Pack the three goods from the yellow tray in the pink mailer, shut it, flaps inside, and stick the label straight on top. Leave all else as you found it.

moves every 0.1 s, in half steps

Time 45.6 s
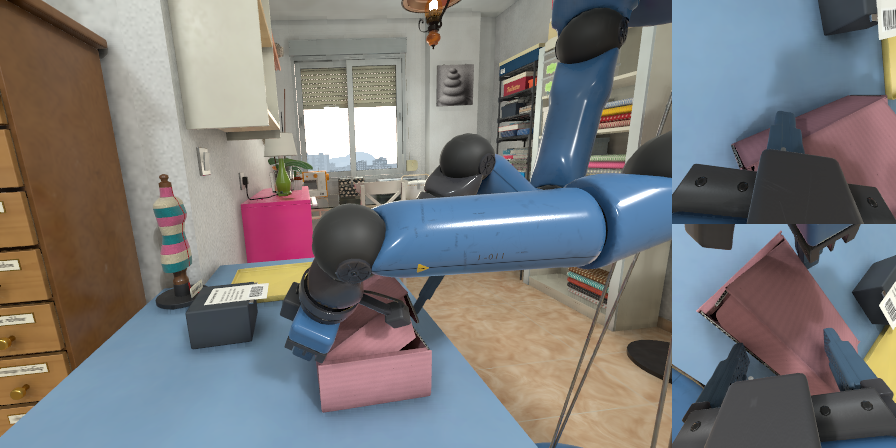C512 R517557364450586494420456540086e608534410 L485572352469582549530460587000e582513323

R484522499504500466500
R492518498502502472500
R500516500503500476507
R508520504505490482500
R513524508507482488500
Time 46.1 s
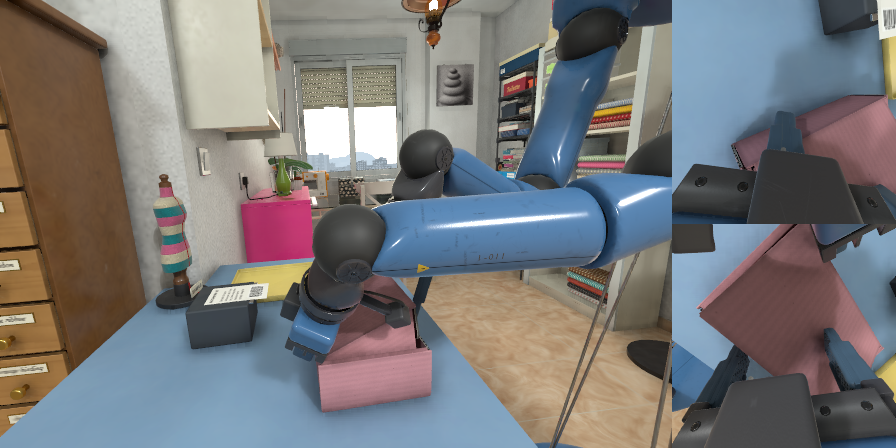C512 R516561364472596498410475536087e598528406 L485572352469582549530460587000e582512323

R514524510507474495500
R515522511507470500500
R517528510506472501500
R513526508504476502500
R509524503502486499500
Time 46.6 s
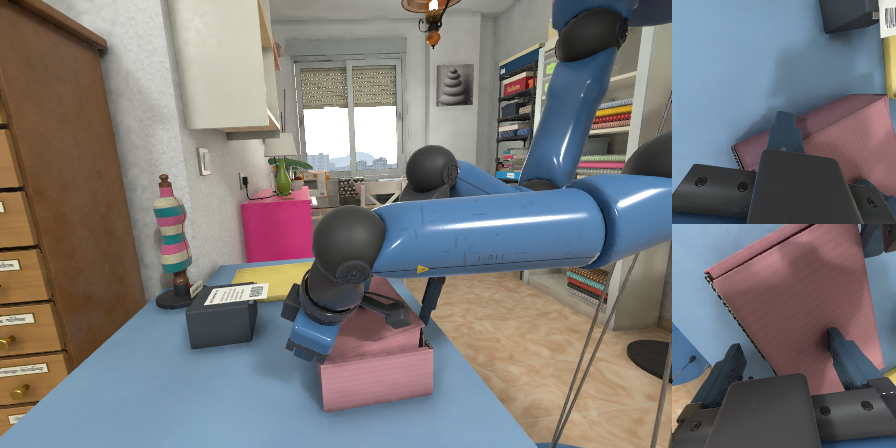C512 R519567367471596497405472511094e602531409 L485572352470582549530460587000e582513323

R506522501
R504522499
R502520499
hold
R502504499
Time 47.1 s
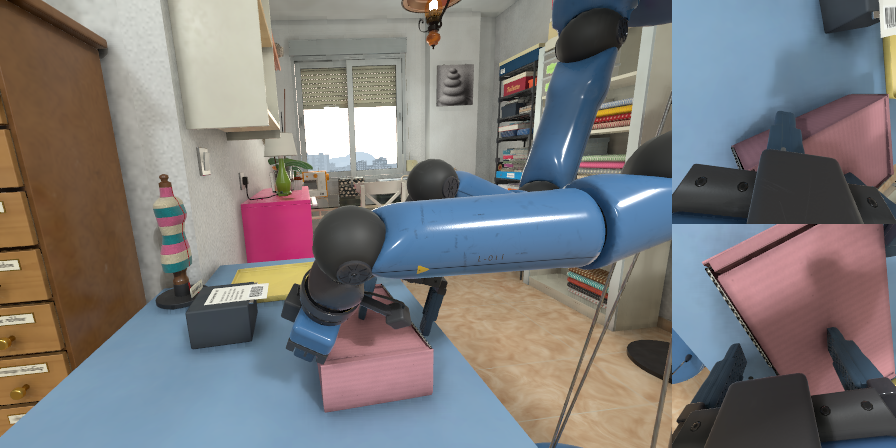C512 R520571367472596497404472510093e603532409 L485572352470582549530460587000e582513323

hold
hold
R506474498 L497470499
R508446502500498500500 L499442498498502501500
R503432515496494505500 L513440498493514505500
R493438532491490508500 L534454496487526506500
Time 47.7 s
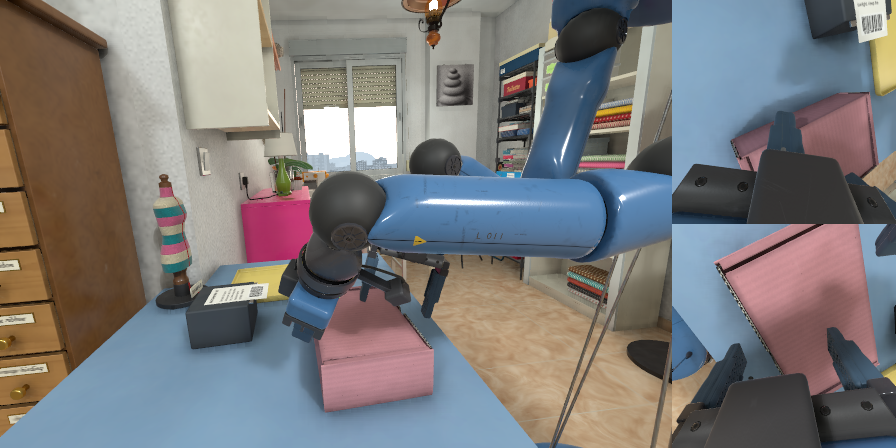C512 R521562368471595495405471508094e603532410 L486563351471583548534462586000e583514323

R459456547486484515500 L544464497482534510500
R427474557481478522460 L548472496479540512500
R412482563480476528460 L550476495478542510500
R411482565481476530460 L550476495478544510500
R416484569481478530500 L552474494478544510500
